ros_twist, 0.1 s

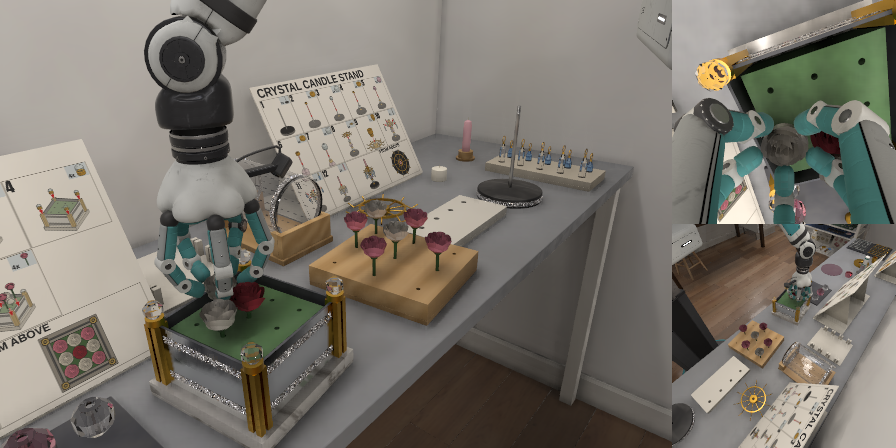R 586 322 130, 0 0 -100, -15 99 0, 39, tips 0 -28 145, 26 -9 145, 16 23 145, -16 23 145, -26 -8 145. Base. Camera 242 738 431, 38 -83 -41, -91 -40 -3

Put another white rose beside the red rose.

twist: {linear: {x: 0.000, y: 0.000, z: 0.000}, angular: {x: 0.00, y: 0.00, z: 0.00}}
gripper: {position: 0.044}
thumb: {thumb_x: 0.000, thumb_y: -0.005, thumb_z: 0.009}
index: {index_x: 0.000, index_y: -0.002, index_z: 0.011}
middle: {middle_x: 0.000, middle_y: 0.000, middle_z: 0.000}
ring: {ring_x: 0.000, ring_y: 0.000, ring_z: 0.000}
little: {little_x: -0.004, little_y: -0.005, little_z: 0.012}
cmd_vel: {linear: {x: 0.000, y: 0.000}, angular: {z: 0.00}}
